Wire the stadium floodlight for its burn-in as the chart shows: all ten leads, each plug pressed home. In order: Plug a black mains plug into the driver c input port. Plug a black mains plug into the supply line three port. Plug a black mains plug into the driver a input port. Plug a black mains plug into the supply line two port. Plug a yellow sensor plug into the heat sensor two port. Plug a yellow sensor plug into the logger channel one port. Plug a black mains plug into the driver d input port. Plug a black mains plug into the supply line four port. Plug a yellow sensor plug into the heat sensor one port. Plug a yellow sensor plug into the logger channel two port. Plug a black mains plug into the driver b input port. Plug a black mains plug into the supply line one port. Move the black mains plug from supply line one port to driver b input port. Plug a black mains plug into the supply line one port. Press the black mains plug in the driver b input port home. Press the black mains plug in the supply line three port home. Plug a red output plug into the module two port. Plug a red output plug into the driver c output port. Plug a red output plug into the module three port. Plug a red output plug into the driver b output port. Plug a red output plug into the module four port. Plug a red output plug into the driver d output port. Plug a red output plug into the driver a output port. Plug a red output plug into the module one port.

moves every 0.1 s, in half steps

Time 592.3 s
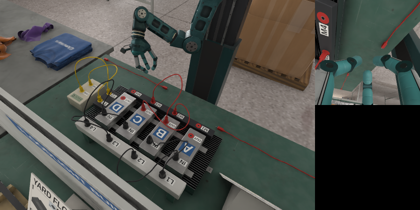C547 R494656454539590480568487573024t500479653i518510652m483510652e545623465

R570590563494534450500
R560590544490530454500
R545586530490524460500
R527572515491518470500
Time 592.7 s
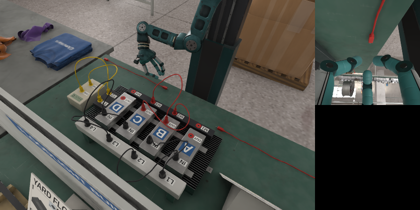C547 R508674464560571463574467558024t500479653i518510652m483510652e546623468

R514558505495512480500
R510546496496506490500
R510536494498502496500
R508520494
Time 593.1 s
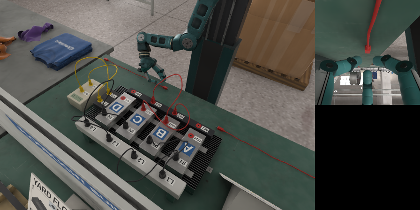C547 R510684464565562457574461555024t500479653i518510652m483510652e543623470

R502508498
hold
hold
R508514494
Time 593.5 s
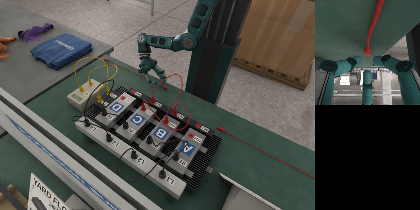C547 R511685463565563457574462555024t500479653i518510652m483510652e543623470

R516528489500502500500
R521534487
R516530491502502500500
R508518494502502500500
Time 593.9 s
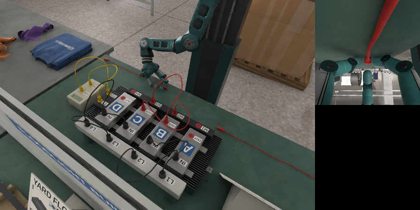C547 R514690461564563456575461554022t500481652i517510652m483510652e545623469

Rt500501500i498499500m502499500
Rt500503501i497498501m504498501
hold
Rt500502501i497498500m504498500
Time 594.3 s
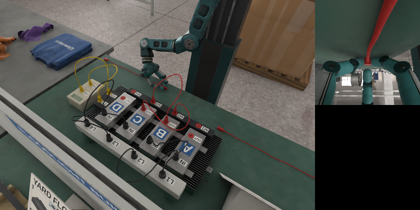C547 R513690461564563456575461554016t500484652i514508652m486508653e545623469

Rt500498501i501501501m505497500
Ri501501500m505497499
Rm505497500
Rm505497500
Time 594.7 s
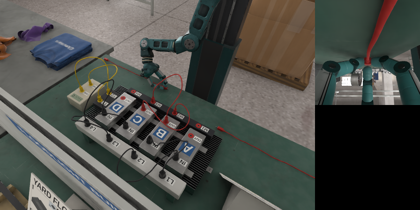C547 R514690461564563456575461554012t500484651i514508652m491505653e545623469

Rm504497500
Rt500499501m501499499
Rt500502500i496498499m504498497
Rt500505498i492495496m508496494
Rt500507497i490494495m510494494
R504500500
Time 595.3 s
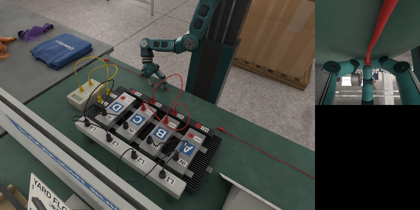C547 R514691461564563456575461554007t500486651i513508651m494503651e545623469

R500492502m509495495
R492482506
R486472509t500505498i493496496m504497497
R481468513t500504498i495497497m500500499
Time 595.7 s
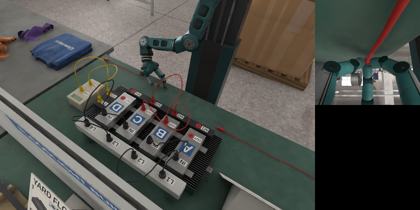C547 R512687462564563457575461554005t500486651i513507651m498501650e545623469

R484470511
R490480508i495496497
Ri495496497m501499500
R500500500
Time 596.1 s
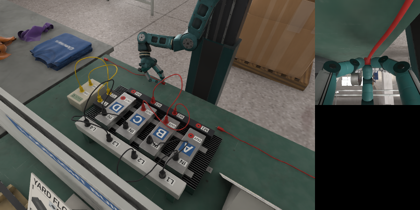C547 R510683464564563457575461554006t500485651i513508651m497502650e543623469

hold
Rt500506497i492494496m503498499
Rt500513493i484489490m511493493
Rt500519489i477485483m518489486
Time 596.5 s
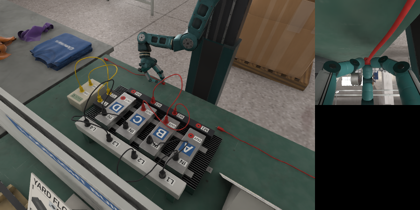C547 R510683464564563457575461554004t500486651i512507651m498501650e543623469

Ri477485483
Ri477485483m516490487
Ri478485483
Ri478485483m515491488
Rt500519489i478485483m515491488
Ri478484483m515491488
R500496500i478484483
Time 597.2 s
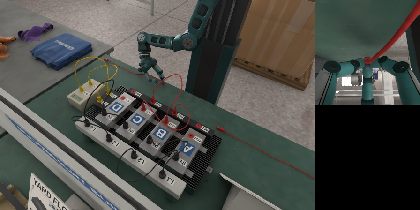C547 R510683464564563457575461554002t500487651i512507651m499501649e543623469

R500480498500494508500i478484483
R498462498501488518500i478484483m514491488
R496446498503480530500i478484483m514491489
R490436498504474540500t501521487i475482480m517489486
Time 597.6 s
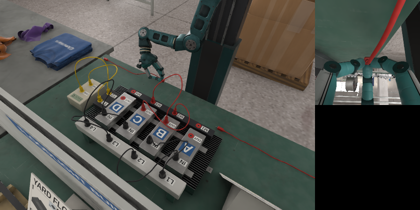C547 R509676464559571462575470559002t500487651i512507651m499501649e548624467

R476434495508468550500t501524484i472480476m520487482
R464440495510464558500t501526482i470479472m523486478
R450446488510460562500t501526482i470478472m523486479
R441452480510460562500t501526482i470478472m522486479
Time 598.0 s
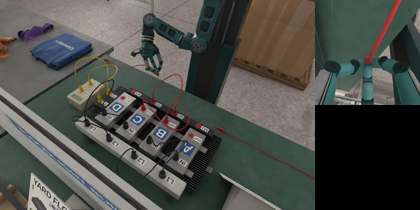C547 R502664463533592479565494576001t500487650i512507650m499500649e554624464

R435456467508460562500t501526483i470478472m522486480
R434460455506458560500t501526483i470478472
R434460439502456560500t501526482i470478472m522487480
R439460428498456560500t501526483i470478472
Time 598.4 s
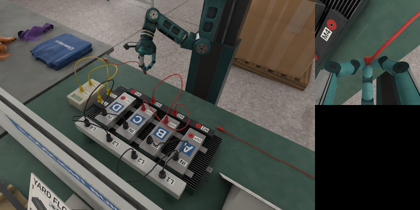C547 R489657456500599488541511590001t500487650i512507650m499500649e557624462

R447468416496454558500t501526483i470478472m521487481
R457482412494454552500t501526482i470478471m521487481
R471514425497458538500t501526482i470477471m521487481
R482544443497466526500t501526482i470477471
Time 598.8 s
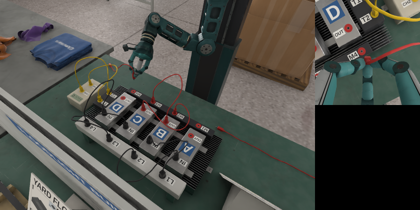C547 R477652437466591478499523597001t500487650i512507650m499500649e560624462

R493556466497478514500t501526482i470477471m521487482
R501550486500490506500t501527482i470477471m520487482
R502530498t501527482i470477471
R502512500t501522486i475479478m514491489
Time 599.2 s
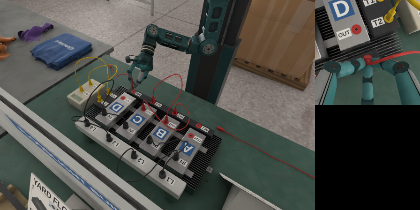C547 R476661432462589474488523597001t500487650i512507650m499500649e562624462

Rt501519489i478481482m510493493
Rt501519488i478481481m510493493
Rt501520488i478481481m510493493
Rt501520488i478480481m510493493
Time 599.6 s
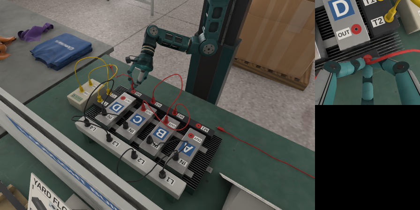C547 R477662432462589474488523597002t500487650i512507651m499501649e562624462

R500500500500500498500t501520488i478480481m510493493
R498500500504500494500t501520488i478480481m510493493
R496502500508500492500t501520488i478480481m510493493
R496502500510500490500t501520487i478480480m509494493
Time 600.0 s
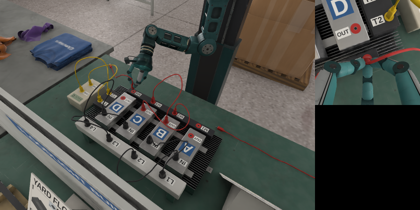C547 R476662432465591477489520597002t500487650i512507651m499501649e560624462

R498504498508500490500t501520487i478480480m509494493
R500506500t501520487i478480480m509494493
R502510500t501520487i478480480m509494494
R502510500t501521487i478480480m509494494
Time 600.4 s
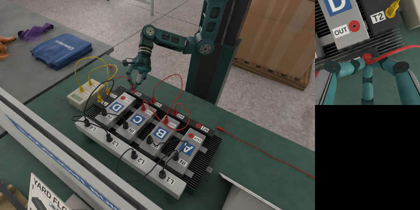C547 R476664432469593480490517598002t500487650i512507650m499501649e557624462

R500510500t501521487i478480480m508494494
R500510500t501521487i478479480m508494494
R500510500t501521487i478479480m508494495
Rt501523485i474478476m511493492
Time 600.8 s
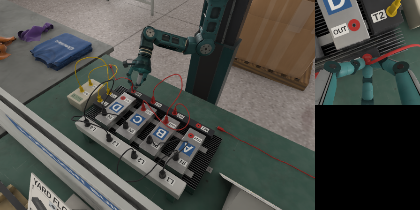C547 R476665432469593480490517598002t500487650i512507650m499501649e558624462

Rt501526482i472476472m514491489
Rt501528480i469475469m517489486
Rt501528480i469475468m517489486
Rt501527481i469475469m517489487
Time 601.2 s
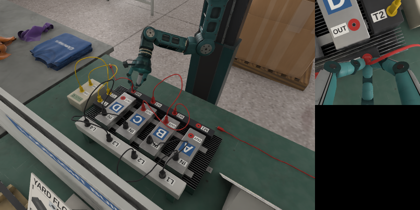C547 R476665432469593480490517598001t500487650i512507650m499500649e558624462

R500508500t501526482i470475469m516490487
R500510500t501526482i469475469m516490487
R500510500t502527482i469475469m516490488
R498510500502500498500t502527482i470475469m516490488
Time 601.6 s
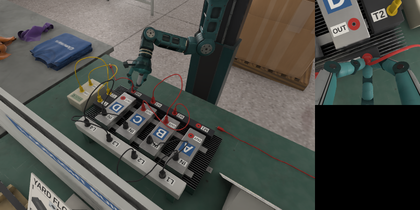C547 R476666432468593480489517598001t500487650i512507650m499500649e558624462

Rt502526482i470475469m515490488
Rt502526482i470475469m515490489
Rt502526482i470475469m515490489
Rt502527482i470475469m515491489
R498510500t502527481i470475469m514491489
R498514498t502527482i470475469m514491490
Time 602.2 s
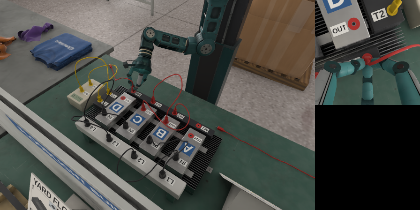C547 R476666432468593480489517598001t500487650i512507650m499500649e558624462

R498518498t502527482i470475469m514491490
R498520498t502527482i470475469m514491490
R496520498t502527481i471475470m513491490
Rt502527481i471475470m513491490
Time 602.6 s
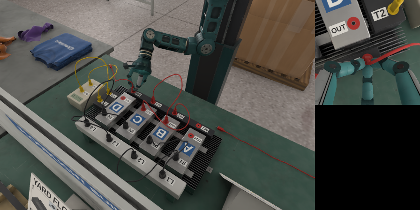C547 R476667432468593480489517598001t500487650i512507650m499500649e558624462

Rt502527481i470475469m513491490
Rt502527481i470474469
Rt502527481i470474469m513492491
R498508500t502527481i471474469m513492491
R500502500t502527481i471474469m512492491
R500498500t502527481i471474469m512492491
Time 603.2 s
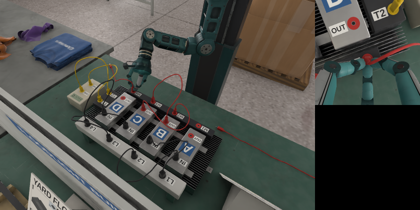C547 R476667432469593481490517598001t500487650i512507650m499500649e558624462

R500496500t502527481i471474469m512492491
Rt502525483i472475472m510493494
Rt502520487i478478479m504497498
Rt502522485i476477476m506496496
Rt502527481i471475470m509493493
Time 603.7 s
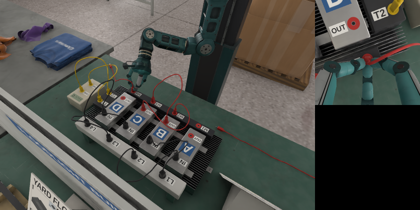C547 R476667432469593481490517598002t500487650i512507650m499501649e558624462

Rt502530478i468474466m513491490
R500500500t502529479i468474466m513491491
R500508500t502527481i470474469m512492491
R500512500t501516491i481486486m507495496
R500508500t500502499i498498499m501500500
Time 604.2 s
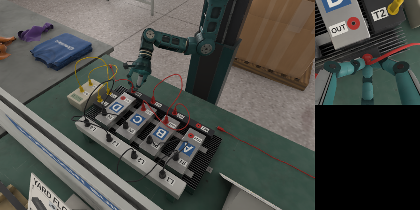C547 R476667432468593481489517598002t500487650i512507650m499500649e558624462

R500506500t500499500i501500500m499501500
Rt500499500i501500500m498501500
R498504500t500499499i501500499m497501500
Rt500498500i501501500m497502501
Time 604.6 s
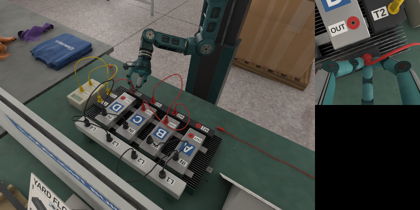C547 R476668432469593481490517598007t500484650i514508651m497502649e558624462

Rt500497500i503501500m496502501
Rt500497500m497502500
Rt500492501i505503501m489506501
Rt500494502m486508502
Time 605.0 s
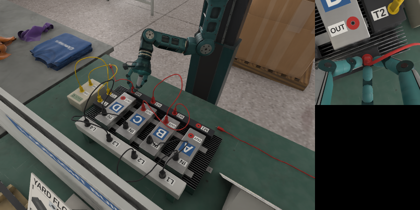C547 R476668432469593481490517598019t500478651i518510651m490506650e558624462

Ri503502501
Rt500500501i502501501m492505502
hold
hold
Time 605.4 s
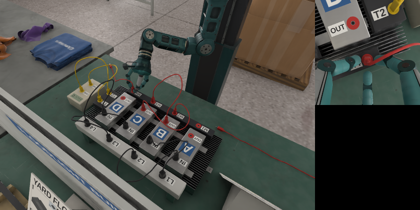C547 R476668432469593481490517598029t500477652i520512652m480511652e558624462

R520480513t500502500i498499500m502499500
R539456526t500503499i496497498m505497498
R547430532502504504500t500513495i484491492m517490492
R539414534504510510500t500501500i498499500m502499500
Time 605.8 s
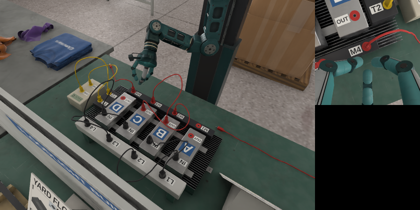C547 R483657437467593482491516598011t500485650i512507648m489506649e563624462

R508408542507524518500t500509496i488493494m512493494
R474416553513538523500t500494503i507504504m492505504
R443446570515548521500
R427480583517550517500i509505505
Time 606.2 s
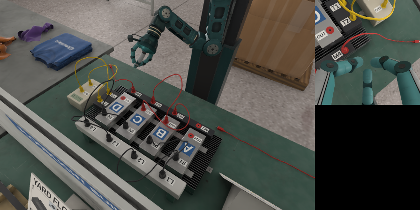C547 R476643450451587501517508598019t500481652i515509651m485509651e566624461

R420510591518550511500t500498501
R422528593520546509500
R424540593522542507500
R426548591524538505500
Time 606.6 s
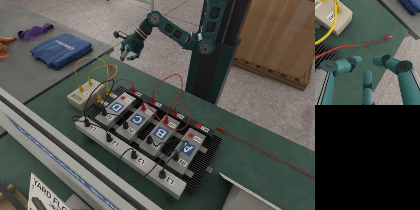C547 R462647467451583525544498590024t500480652i517510653m483510652e559624462

R427554587526534503500
R429558585530530503500
R431560581532526503500
R435564577534522501500
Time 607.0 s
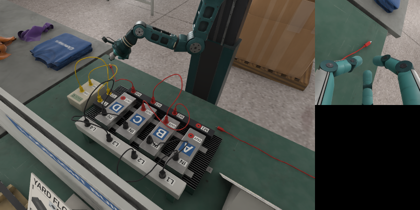C547 R445660488459573554564481574024t500480652i518510653m483510652e547624463

R443564568532516499500
R452566558530510499500
R464568543526506497500
R473568531522502495500
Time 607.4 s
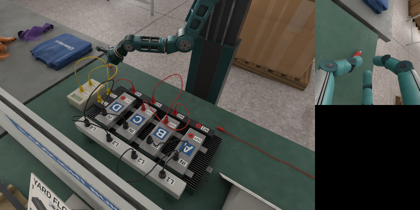C547 R436673500465561571569466564024t500480652i518510653m483510652e535621464

R483562517516498493500
R490556510510496494500
R494544508504496496500
R496530510502498498500
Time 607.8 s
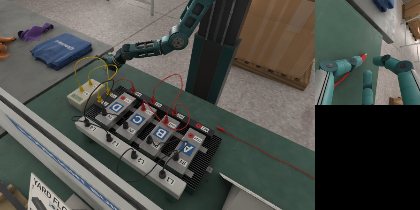C547 R434683502465557574567460562024t500480652i518510653m483510652e527619465

R498516506
hold
hold
hold
R498508506498502498500
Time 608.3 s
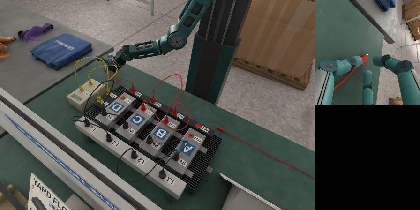C547 R434685503465557574567459562024t500480652i518510653m483510652e526618465

R496514510
R493518514496504498500
R496520512
R494518512496502500500
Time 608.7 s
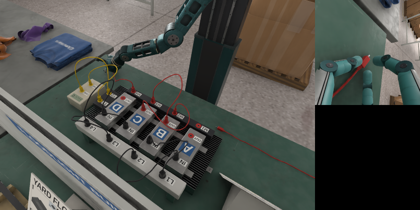C547 R433688505468559574567459562024t500480652i518510653m483510652e521616466

R498516510498502500500
R498512510498502500500
R498512506498502498500
hold
